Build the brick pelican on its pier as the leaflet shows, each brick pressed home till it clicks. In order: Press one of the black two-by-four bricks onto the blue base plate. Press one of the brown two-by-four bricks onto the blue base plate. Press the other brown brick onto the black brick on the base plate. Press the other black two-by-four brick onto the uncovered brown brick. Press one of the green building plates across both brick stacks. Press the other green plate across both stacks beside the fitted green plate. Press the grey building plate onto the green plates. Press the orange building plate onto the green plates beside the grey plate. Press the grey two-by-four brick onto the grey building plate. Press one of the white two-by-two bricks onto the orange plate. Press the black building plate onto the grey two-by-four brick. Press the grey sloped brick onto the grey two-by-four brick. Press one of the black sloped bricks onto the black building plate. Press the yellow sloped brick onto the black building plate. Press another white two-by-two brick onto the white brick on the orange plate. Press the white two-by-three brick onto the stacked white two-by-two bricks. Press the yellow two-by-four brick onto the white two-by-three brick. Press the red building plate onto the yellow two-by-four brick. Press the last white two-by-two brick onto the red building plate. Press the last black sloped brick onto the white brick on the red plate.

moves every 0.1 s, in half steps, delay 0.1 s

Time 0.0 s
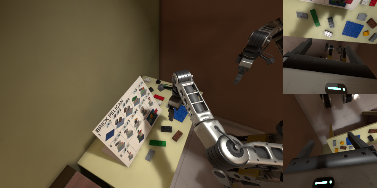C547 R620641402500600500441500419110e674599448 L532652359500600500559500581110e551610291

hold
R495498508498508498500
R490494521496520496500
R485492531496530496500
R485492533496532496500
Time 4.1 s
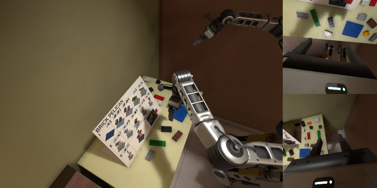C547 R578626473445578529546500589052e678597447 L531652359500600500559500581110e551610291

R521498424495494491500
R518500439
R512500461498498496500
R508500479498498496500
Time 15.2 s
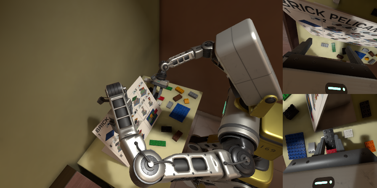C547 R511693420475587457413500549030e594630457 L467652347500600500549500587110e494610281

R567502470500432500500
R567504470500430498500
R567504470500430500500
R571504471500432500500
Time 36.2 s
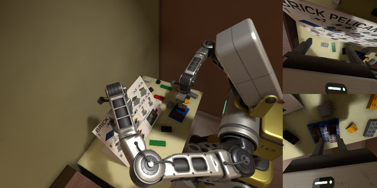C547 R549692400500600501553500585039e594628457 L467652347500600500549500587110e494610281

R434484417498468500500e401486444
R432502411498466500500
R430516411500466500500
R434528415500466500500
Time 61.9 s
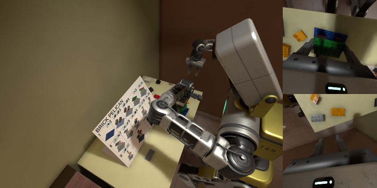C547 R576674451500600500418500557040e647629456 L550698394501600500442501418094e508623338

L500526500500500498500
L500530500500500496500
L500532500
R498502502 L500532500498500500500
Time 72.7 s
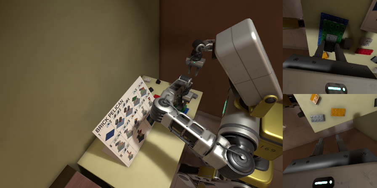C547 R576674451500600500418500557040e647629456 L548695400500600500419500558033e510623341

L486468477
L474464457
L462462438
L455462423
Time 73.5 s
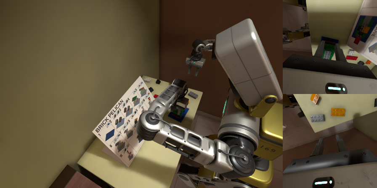C547 R576674451500600500418500557040e647629456 L534680376500600500419500558033e498613318

L448474415
L448478413
L446482410
L446484410
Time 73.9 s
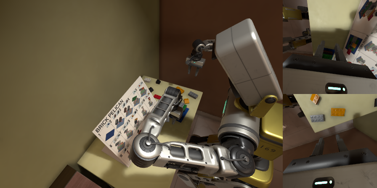C547 R576674451500600500418500557040e647629456 L523675357500600500419500558033e493611295

L446490412e510506390
L448494415
L453498423
L460504434
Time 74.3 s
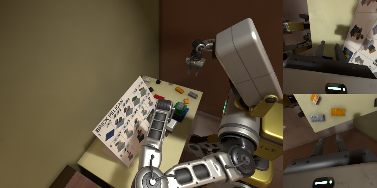C547 R576674451500600500418500557040e647629456 L512673339500600501419500558033e495613271

L472504453
L483504470
L491502487
hold
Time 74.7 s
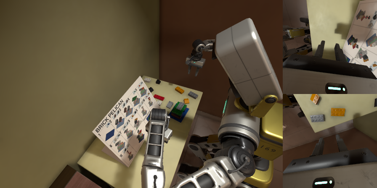C547 R576674451500600500418500557040e647629456 L507674330500600500419500558033e499617258

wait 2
B504500500
B516500500
B530500500
B536500500
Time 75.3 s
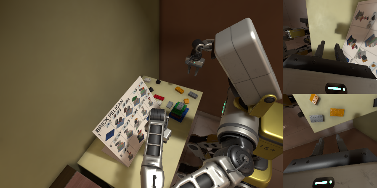C547 R574674452500600500418500557040e645629457 L505673331500600500419500558033e497617259

B529500500
B514500500
hold
hold
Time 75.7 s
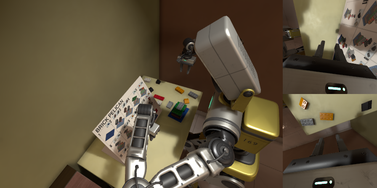C547 R563674459500600500418500557040e635629463 L494674337501600500419501558033e487617265

hold
hold
hold
R480506500500500500506
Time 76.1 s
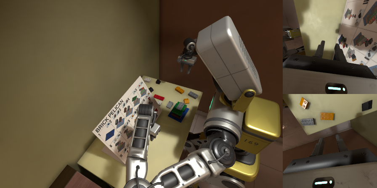C547 R564674458500600500418500557040e635629463 L495674336500600500419500558033e487617265

R458512500500498500500
R442516498
R432518498500496500500
R416522498500496500500
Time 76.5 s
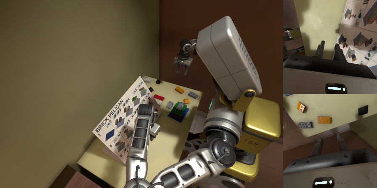C547 R556676458500600500418500557046e628628465 L495674336500600500419500558033e487617265

R404526499500494500500
R398528498500494500500
R398530498500494502500e401500501
R398532498502494502500e400498492
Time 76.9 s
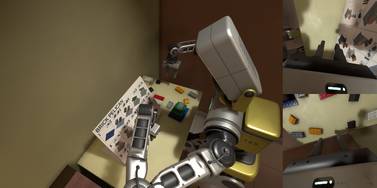C547 R537681458501600499415501553046e608628468 L495674336500600500419500558033e487617265

R398532500502494502500
R398532500502494502500
R398532500500494502500
R400536498500494500500
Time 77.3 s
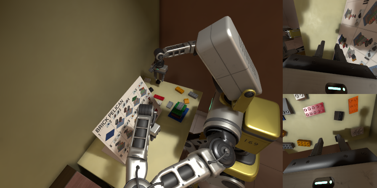C547 R515688457500600500413500550046e587628465 L495674336500600500419500558033e487617265

R402536499500494500500
R414536500502496502500
R428532501502496502500
R448524501
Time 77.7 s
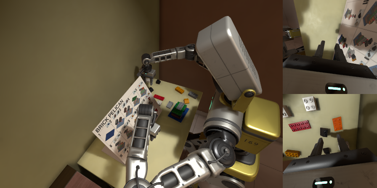C547 R495696457501600500412501547046e567633456 L495674336500600500419500558033e487617265

R466516501
R484506502
hold
hold
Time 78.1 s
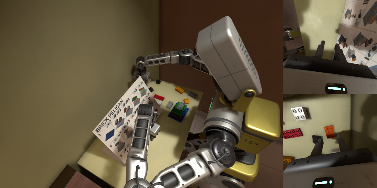C547 R487699457500600500411500546046e558636449 L495674336500600500419500558033e487617265

hold
hold
R500514500
R500528502
R502534502
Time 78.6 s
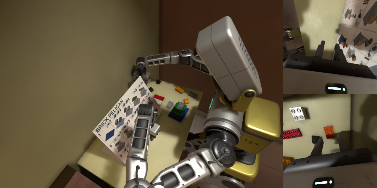C547 R487701457500600500411500545046e558636449 L495674336500600500419500558033e487617265

R502528502
R500522500
R500516500
R500510500
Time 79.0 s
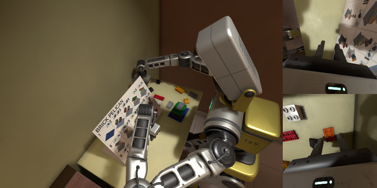C547 R487707457500600500411500546046e558639449 L495674336500600500419500558033e487617265

hold
hold
R500500500500500500460
R500500500500500500460
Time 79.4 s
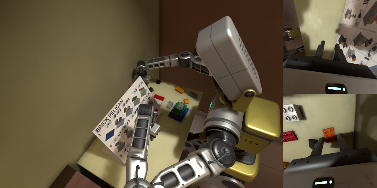C547 R487708457500600500411500545046e558640449 L495674336500600500419500558033e487617265

R500500500500500500460
hold
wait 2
R500486500
R504470498
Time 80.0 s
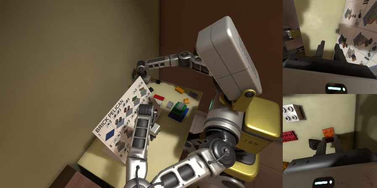C547 R488708457500600500411500545024e558640449 L495674336500600500419500558033e487617265

R523456494
R547454488
R566464482
R572478481
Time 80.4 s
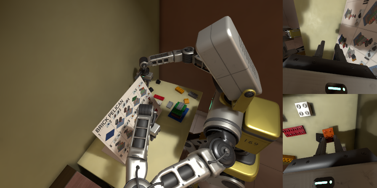C547 R494699455500600501411499545024e564635454 L495674337500600500419500558033e487617265

R560492484
R541498490
R519502494
R506500499
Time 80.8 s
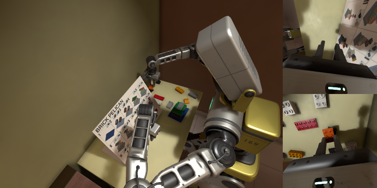C547 R505697453500600500411500546024e576633461 L495674336500600500419500558033e487617265

hold
hold
B499500500
B490500500
B476500500
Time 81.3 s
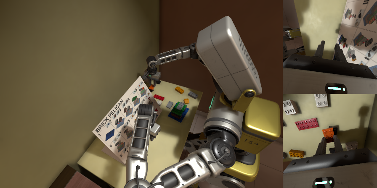C547 R505697452500600500411500546024e576633461 L495674336500600500419500558033e487617265

R502498498 B460500500
B451500500
B449500501
B456500501
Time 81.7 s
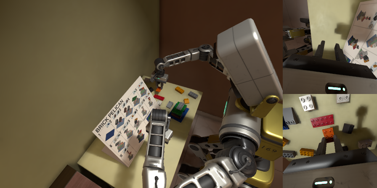C547 R520697444500600500411500545024e589633454 L510674328500600500419500558033e500617258

B470500500
B488500500
hold
hold
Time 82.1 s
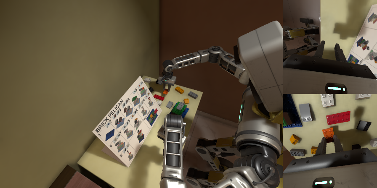C547 R530697438500600500411500545024e601633447 L519674322500600500419500558033e512617251

R500488496 B499500500
R503474490500502500500
R507460473500504500500
R511458451500506500500
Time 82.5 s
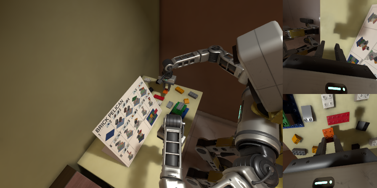C547 R530694437500600500411500546024e601632447 L519674322500600500419500558033e512617251

R517466425500506500500
R521476408500508500500
R522488400500510500500
R522496400498510498500
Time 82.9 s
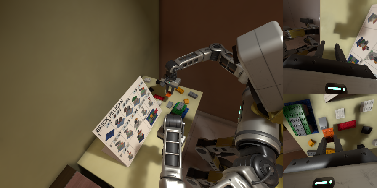C547 R534687420500600501414499551024e601629447 L519674322500600500419500558033e512617251

R524500400498508498500
R523504402500508500500
R520508412500508500500
R517512427498506500500
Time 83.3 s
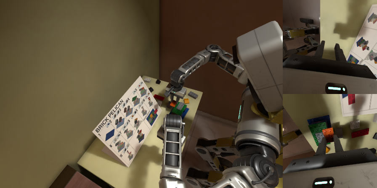C547 R539687399500600501417499556024e596629445 L519674322500600500419500558033e512617251

R511516451498504500500
R507516473
R501510490
Re500494500
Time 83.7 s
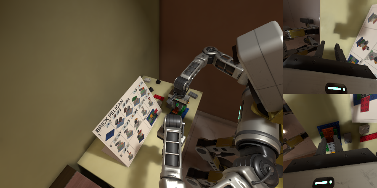C547 R541690390500600500419500558024e591630442 L519674322500600500419500558033e512617251

hold
R500498500
R502502500
R502510498
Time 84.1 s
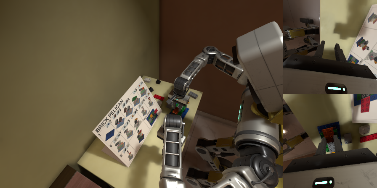C547 R541690390500600500419500558024e591629442 L519674322500600500419500558033e512617251

R504520498
R504516498
R502508502
R500506502
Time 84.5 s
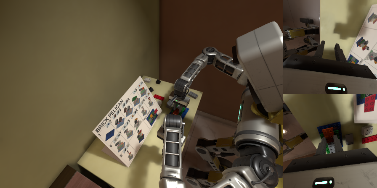C547 R541693390500600500419500558024e591631442 L519674322500600500419500558033e512617251

R500508502
hold
hold
R500508500
R500516500
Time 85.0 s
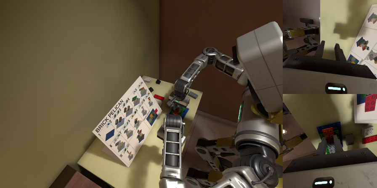C547 R541694390500600500419500558024e591631442 L519674322500600500419500558033e512617251

R500522500500500498500
R502524500
R502530500500500496500
R502532500
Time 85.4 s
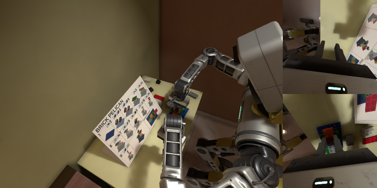C547 R541695390500600500419500558024e591632442 L519674322500600500419500558033e512617251

R502532500500500500500
R502530500500500504500
R502518500498500502500
R502504500498500496500
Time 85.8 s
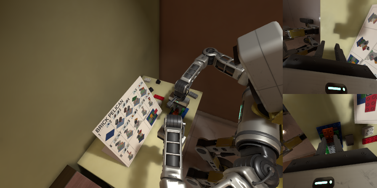C547 R541695390499600500419499558024e591632442 L519674322500600500419500558033e512617251

R502500500
hold
hold
hold
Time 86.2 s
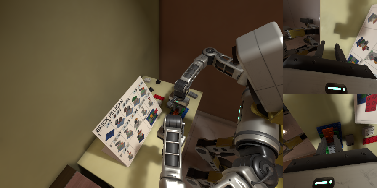C547 R541695390500600499419500558024e591632442 L519674322500600500419500558033e512617251

R500506500
R500514500
R500524500
R500534500500500496500
R502538500501500494500
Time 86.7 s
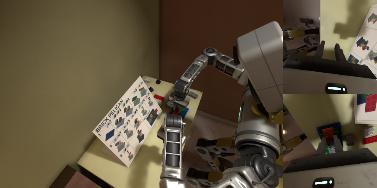C547 R541695390499600500419500558024e591632442 L519673322500600500419500558033e512617251

R502542500501500494500
R504542500500500498500
R504540500498500502500
R504522500
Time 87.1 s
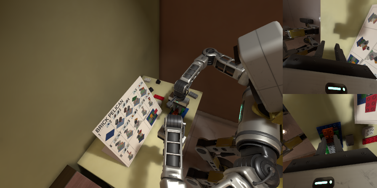C547 R541695390500600500419500558024e591632442 L520674322500600500419500558033e512617251

R504506500500500498500
R504500500
hold
hold
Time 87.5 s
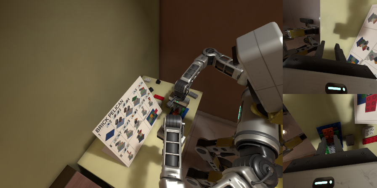C547 R541695390500600500419500558024e591632442 L519674322500600500418500558033e512617251

hold
R500500500500500498510
R500500500500500498509
R500502500500500500500
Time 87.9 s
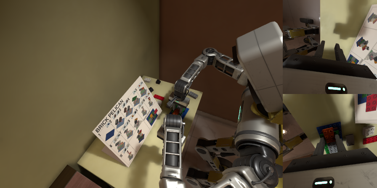C547 R541695390500600500419500558034e591632442 L519674322500600500419500558033e512617251

hold
R500498500
R500488502
R505480509
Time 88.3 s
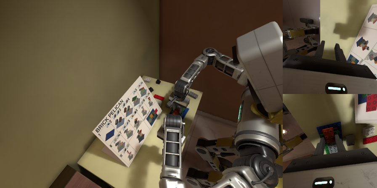C547 R541695390500600500419500558033e591632442 L519674322500600500419500558033e512617251

R522478526500502500500
R540482546500506500540
R558486566500508500540
R571492579500508500540e602492542
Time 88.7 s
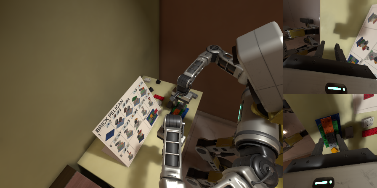C547 R547691397500600500420500560057e597630446 L519674322500600500419500558033e512617251

R576500584500508500511e615496537
R576510584500508498500e618500527
R574520583500510498500e617506517
R571524581500510498500
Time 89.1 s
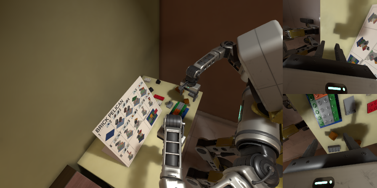C547 R563691415500600500424500565083e621630453 L519674322500600500419500558033e512617251

R565530575500508498500
R556534564500506500500
R538530544502504500500
R524520526
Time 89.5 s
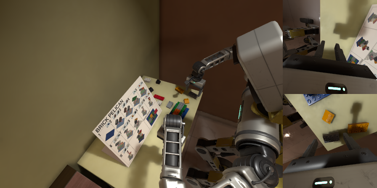C547 R576697430500600499428500569083e642632454 L519674322500600500419500558033e512617251

R509510511
R504504504500502500500
hold
hold
